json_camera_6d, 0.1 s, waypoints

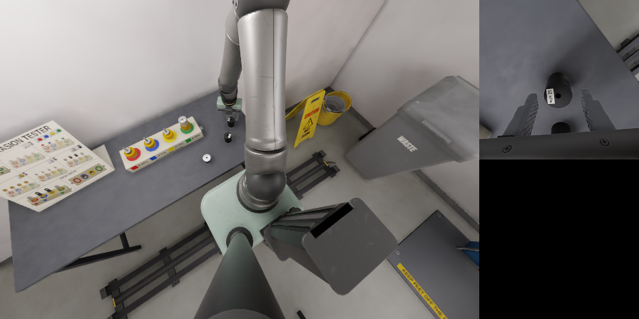R -46 -219 830, 0 37 93, 99 9 -4, 54. Base. Camera 756, 0 -37 -93
{"arm": {"position": [-0.046, -0.219, 0.830], "rotation": [0.100, -0.924, 0.369, 0.995, 0.094, -0.036], "gripper": 0.054}, "base": [0.000, 0.000, 0.000]}

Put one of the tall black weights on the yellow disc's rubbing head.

{"arm": {"position": [-0.047, -0.211, 0.852], "rotation": [0.086, -0.928, 0.364, 0.996, 0.081, -0.029], "gripper": 0.054}, "base": [0.000, 0.000, 0.000]}
